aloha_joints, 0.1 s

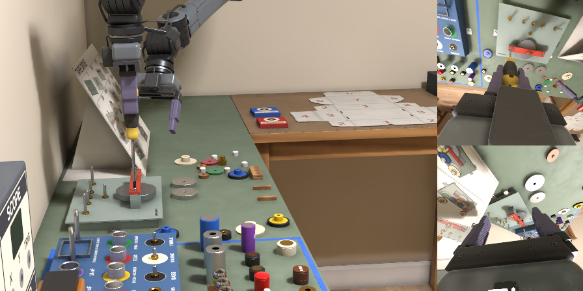R joints 5 -5 -53 68 -15 -42 -5, 303 203 127, 16 52 -84, -95 30 1, 90. L joints 58 74 -98 100 -53 -14 113, 336 446 232, -2 -1 -100, 0 -100 1, 31. Torso joints 716. Base. Camera 268 1793 526, -7 -96 -27, -100 8 -2
[1.020, 1.285, -1.718, 1.749, -0.934, -0.245, 1.966, 0.33, 0.079, -0.092, -0.932, 1.185, -0.262, -0.737, -0.096, 0.96, 0.716, 0.000, 0.000, 0.000]

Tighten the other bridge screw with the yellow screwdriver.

[1.076, 1.279, -1.801, 1.752, -0.904, -0.255, 1.476, 0.00, 0.077, -0.090, -0.931, 1.190, -0.263, -0.740, -0.095, 0.96, 0.715, 0.000, 0.000, 0.000]
